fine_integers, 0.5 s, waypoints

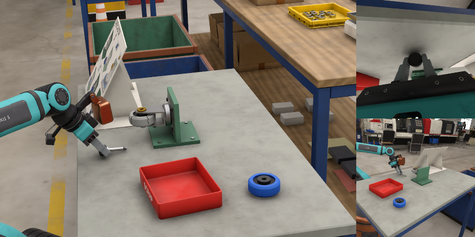R 280 110 23, 56 11 -82, -20 98 0, 31. Camera 102 -1444 763, 23 89 -39, 96 -28 -6
28008,11049,2341,-2488,25218,803,3079

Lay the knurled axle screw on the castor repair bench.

28039,11066,2043,-2468,25210,820,5179
